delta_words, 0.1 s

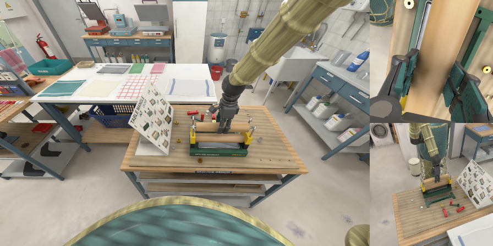R 186 487 458, 0 100 0, 2 0 100, 49. Base. Camera 685, 0 71 70, 100 0 0

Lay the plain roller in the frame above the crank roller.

R down 5 near 1 tipaway 0 close 19 B500500500
